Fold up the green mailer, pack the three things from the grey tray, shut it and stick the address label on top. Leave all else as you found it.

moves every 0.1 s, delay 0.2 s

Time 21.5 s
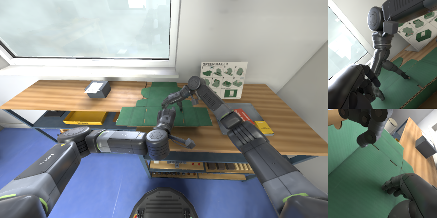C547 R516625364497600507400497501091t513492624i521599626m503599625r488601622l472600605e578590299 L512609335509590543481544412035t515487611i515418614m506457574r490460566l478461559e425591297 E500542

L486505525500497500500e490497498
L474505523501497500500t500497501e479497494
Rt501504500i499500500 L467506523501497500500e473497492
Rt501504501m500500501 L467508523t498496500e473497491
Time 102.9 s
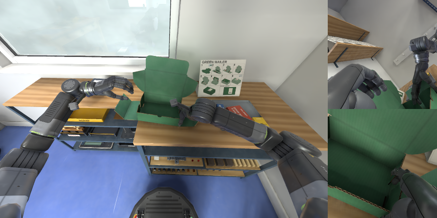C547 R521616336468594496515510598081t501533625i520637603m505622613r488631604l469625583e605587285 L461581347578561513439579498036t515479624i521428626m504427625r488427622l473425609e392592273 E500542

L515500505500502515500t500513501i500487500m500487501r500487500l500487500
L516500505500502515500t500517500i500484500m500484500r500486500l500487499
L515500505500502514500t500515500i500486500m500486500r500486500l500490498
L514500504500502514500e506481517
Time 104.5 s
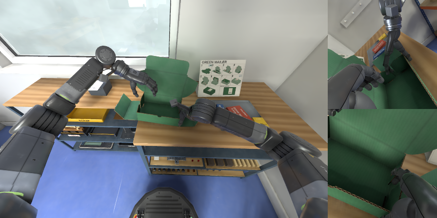C547 R521617336467594496515510598081t501533625i520637603m505622613r488631604l469625583e605587285 L481589356513599505401513509078t515500624i521407625m504407625r488407622l472405607e412568299 E500542

L504539501500501505500e506511500
L501540500e501515497
L499541499e499518495
L500540499
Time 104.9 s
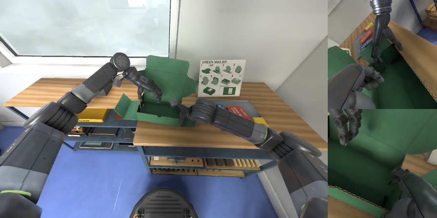C547 R521617336467594496515510598081t501533625i520637603m505622613r488631604l469625583e605587285 L483602357502600505401502511078t515500624i521407625m504407625r488407622l472405607e415571300 E500542

L500532499
L500524499
L500519499
L500518499
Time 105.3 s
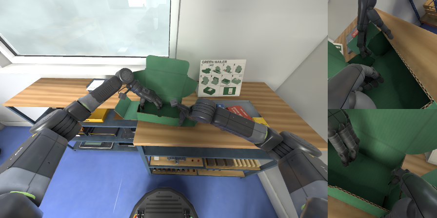C547 R521616336467594496515510598081t501533625i520637603m505622613r488631604l469625583e605587285 L483617357502600505401502511078t515500624i521407625m504407625r488407622l472405607e415578298 E500542

L500516499
L500514499
L500512499
L499515499
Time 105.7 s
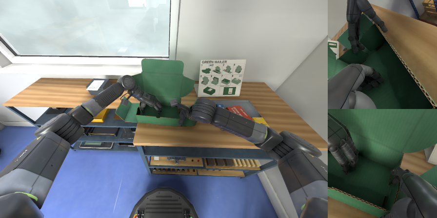C547 R521617336468594496515510598081t501533625i521636603m504622613r488631604l469625583e605587285 L483624357502600505401502511079t515500624i521407625m504407625r488407622l472405607e416581297 E500542

L498515499
Rm507500500 Lt500497501
Lt500496501
Lt500495501
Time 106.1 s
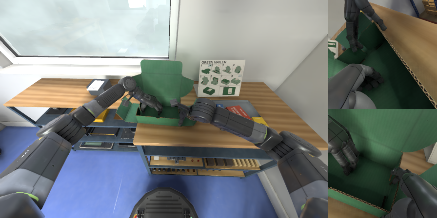C547 R521617336467594495515510598081t501533625i521637603m504623613r488631604l469625583e605587286 L484625358502600506401501510080t515502624i521407625m504407625r488407622l472405607e416581298 E500542

Rm507499500 Li500500501m500498501
Rt495478499i500500501m500499500 Lt500494501
Rt496476499i500500501m500501500
Rt496476498i500499500m500501500 Lt500494501
R500499501500500500500t493473494m499500500 Lt500494501
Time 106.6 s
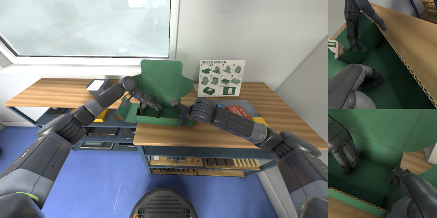C547 R521617336467594495515510598091t499524625i521637603m505622612r488631604l469625583e605587286 L484625358502600506401501511080t515502624i521407626m504407625r488407622l472405607e417581298 E500542

Rt492474492i500500499 Lm500501500
Rt493475490 Lt500490501i500502500m500502500
Rt496487494 Li500503500
Rt498496498
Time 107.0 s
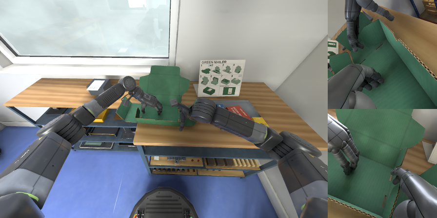C547 R521616336467594495515510598096t491491619i521636603m504623612r488631604l469625583e605587286 L484625358502600506401501510080t515502624i521407626m504407625r488407622l472405607e416581298 E500542

hold
Lt500491501
Rt500501500 Li500502500
Rt500501500 Lt500492501m500501500
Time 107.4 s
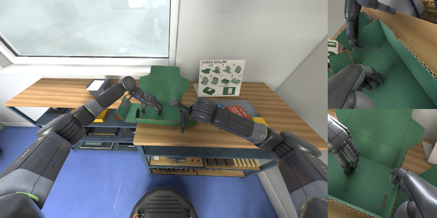C547 R521616336467594495515510598096t488484616i521636603m504623612r488631604l469625583e605587286 L484625358502600506401501510080t515502624i521407625m504407625r488407622l472405607e416581298 E500542

hold
Lt500493500
Li500501500
R500500502 Lt500494500
Lt500495501m500500501
hold
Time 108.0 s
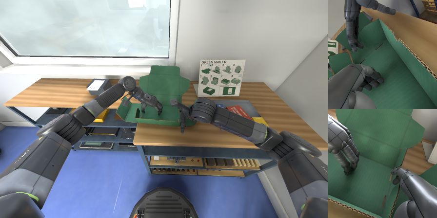C547 R521616336467594495515510598096t488485616i521636603m504623612r488631604l469625583e605587286 L484625358502600506401501510080t515502624i521407625m504407625r488407622l472405607e416581298 E500542

R499500501 Lt500496501
hold
Lm500499500
R500499502499500500500
R500494505496500500500
R500488508492500501500 Lt500496500
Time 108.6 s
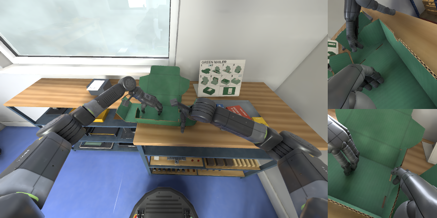C547 R521616336467594495515510598096t488485616i521636603m504623612r488631604l469625583e605587286 L484625358502600506401501510080t515503624i521407625m504408625r488407622l472405607e416581298 E500542

R500483512488500501500
R501480515486500501500
R501479517485500501500 Li500500501
R502480519486500502500 Lt500497501
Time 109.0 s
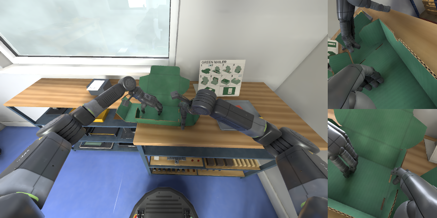C547 R521611339466593484515522596096t488485616i521636603m504623612r488631604l469625583e602583291 L484625358502600506401501510080t515502624i521407625m504407625r488407622l472405607e416581298 E500542

R501483519488500502500 L498515499
R502484520490500501500
R502487520491500501500
R502488519492500501500 Lt500494501i500501500m500501500
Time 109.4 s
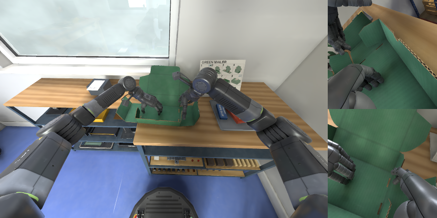C547 R522603346464587466514541590096t488485616i521636603m504623612r488631604l469625583e596577297 L484625358502600506401501511081t515502624i521407626m504407625r488407622l472405607e417581298 E500542

R501488516495500500500 Lt500492501i500502500
R501485512498500500500
R500479507499500500500 Lm500501500
R500475503 Lt500493501
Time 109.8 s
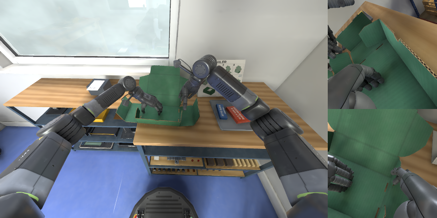C547 R522598352463583458513549586096t488485616i521636603m504623612r488631604l469625583e591573301 L484625358502600506401501510080t515502624i522407625m504407625r488407622l472405607e417581298 E500542

R499482501 Lt500494500
Li499501500
Lt500495500m500499500
R500500501 Lt500496501
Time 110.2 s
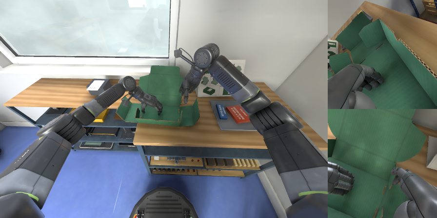C547 R523590353463583458513550586096t488485616i521636603m504623612r488631604l469625583e589569302 L484625358502600506401501511080t515502624i522407625m504408625r488407622l472405607e417581298 E500542

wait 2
Li500501500
Rt503500501i500496504m500499501
Rt511501504i500491509m500496505r500496504l500499502
Rt514503505i500477517m500493507r500489510l501495506
Rt518503506i500475517m500490509r500485512l502487514
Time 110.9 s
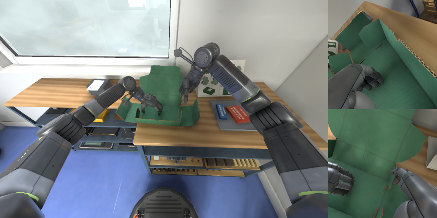C547 R523590353463583458513550586096t490485616i521635605m504622613r488631604l469625583e589569302 L484625358502600506401501511080t515502624i521407625m504407625r488407622l472405607e417581298 E500542

Rt512503504i500482511m500492507r500484511l502483515
Rt509501502i500489505m500490506l501487511
Rt508500501r500491505l501492506
hold
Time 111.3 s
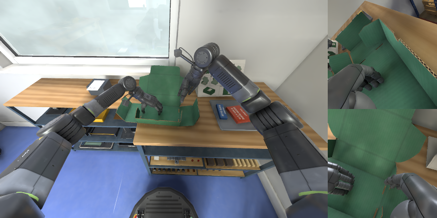C547 R523590353463583458513550586096t508488622i521610622m504612623r488614618l471609599e589569302 L484625358502600506401501511080t515503624i521407625m504407625r488407622l472405607e417581298 E500542

R500500501501499500500
R502500501504493500500t501500500
R505500501508487500500
R506499500510484501500
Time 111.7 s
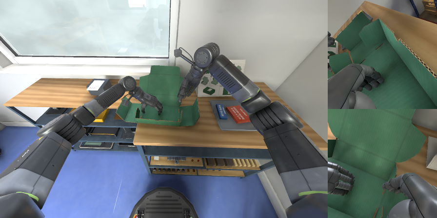C547 R523590353464583458512549587096t515488623i521602626m504606625r488607621l472604602e590569302 L484625358502600506401501511080t515502624i521407625m504407625r488407622l472405607e417581298 E500542

R506499500510483501500 Lt500496500
R506500500510483501500
R507500500511483501500e515501492
R506500500511484501500
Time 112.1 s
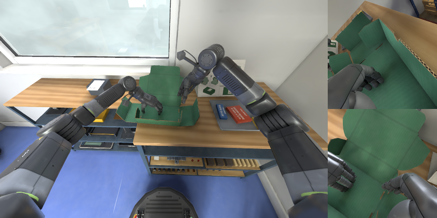C547 R526590353472588462490536593096t515488623i521602626m504606625r488607621l472604602e595571299 L484625358502600506401501511081t515503624i521407625m504407625r488407622l472405607e417581298 E500542

R506500500510484501500
R506500500510483501500
R507500499510483501500
R507500500510483501500
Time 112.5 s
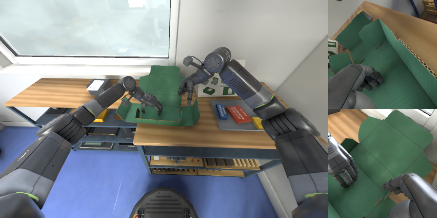C547 R529590354479593471468522592096t515488623i521601626m504606625r488607621l472604602e600572296 L484625358502600506401501511081t515502624i521406625m504407625r488407622l472405607e417581298 E500542

R506500500510484501500
R506500500510484501500
R507500499510483501500
R507501499510483501500
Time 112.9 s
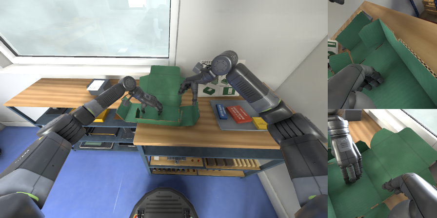C547 R532590354484597481446508584096t515488623i521601626m504606625r488607621l472604602e604574293 L484625358502600506401501511081t515502624i521406625m504407625r488407622l472405607e417581298 E500542

R507501500511484501500
R507501500511484501500
R507502499510484501500
R507502500510483502500
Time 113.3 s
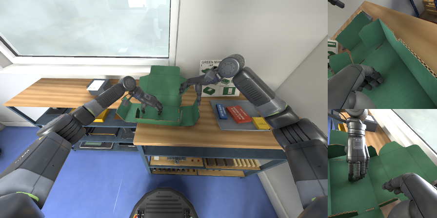C547 R535591353486599492428495569096t515488623i521601626m504606625r488607621l472604602e608576289 L484625358502600506401501511081t515502624i521406625m504407625r488407622l472405607e416581298 E500542

R508503500511483502500
R509503500511484502500
R509505499511484503500
R509507499511485504500
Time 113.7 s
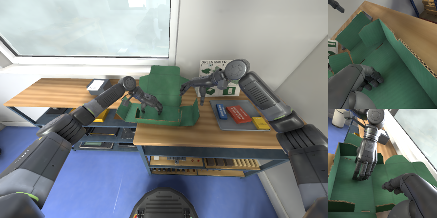C547 R538591353484599504414484548096t515488623i521601626m504606625r488607621l472604602e610579285 L484625358502600506401501511081t515502624i521406625m504407625r488407622l472405607e416581298 E500542

R510510499511486506500
R511517500510490510500
R511524500508494514500
R510526499506497517500
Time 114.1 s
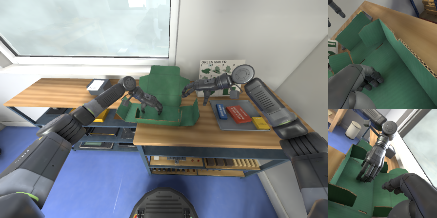C547 R542594353474595516408471526096t515488623i521601626m504606625r488607621l472604602e613585280 L484625358502600506401501511081t515502624i521406625m504407625r488407622l472405607e416581298 E500542

R507523499505499518500
R503515500503500512500
hold
hold
